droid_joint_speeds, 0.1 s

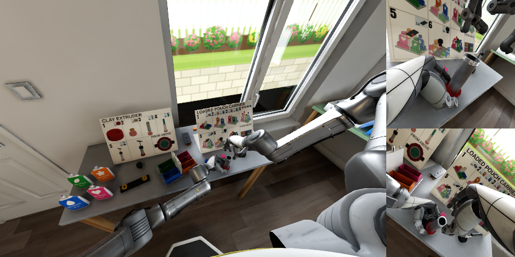R joints 87 79 -140 128 -10 -38 120, 495 -311 160, 0 0 -100, 98 20 0, 39, tips 13 19 136, 25 84 137, 6 64 128, -11 43 71. L joints 28 -5 -66 63 3 -16 89, 501 -312 16, -21 -80 -57, -97 25 0, 26, tips 13 -19 134, 17 -75 135, 7 -48 68, -11 -47 60. Torso joints 840. Camera 136 -22 743, 70 -16 -69, -22 -98 0

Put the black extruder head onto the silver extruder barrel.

[0.00, 0.00, 0.00, 0.00, 0.00, 0.00, 0.00, 0.36, -0.010, -0.056, -0.011, -0.019, 0.048, -0.010, 0.003, -0.003, -0.114, 0.000, 0.000, 0.000, 0.00, 0.00, 0.00, 0.00, 0.00, 0.00, 0.00, 0.89, 0.000, 0.000, 0.000, 0.000, 0.000, 0.000, 0.000, 0.000, 0.000, 0.000, 0.000, 0.000, 0.000]
